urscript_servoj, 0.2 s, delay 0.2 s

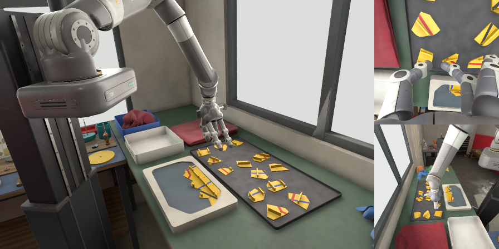R joints -71 64 -20 101 41 29 61, 363 420 92, 0 0 -100, 62 -79 0, 20, tips 0 -22 176, 30 115 165, 0 21 178, -30 125 157. Torso joints 991. Base. Camera 470 -570 560, -20 91 -36, 98 18 -8
servoj([-1.2399, 1.1138, -0.3553, 1.7550, 0.7084, 0.5057, 1.0662])
rq_move(222)
set_thumb([0.000, -0.022, 0.176])
set_index([0.030, 0.115, 0.165])
set_middle([0.000, 0.021, 0.178])
set_ring([-0.030, 0.125, 0.157])
set_torso([0.991])
set_base([0.000, 0.000, 0.0000])

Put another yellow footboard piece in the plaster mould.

servoj([-1.1908, 1.1915, -0.3008, 1.5119, 0.4240, 0.6125, 0.7027])
set_thumb([0.000, -0.023, 0.176])
set_index([0.030, 0.123, 0.159])
set_middle([0.000, 0.020, 0.178])
set_base([0.000, 0.000, -0.0001])
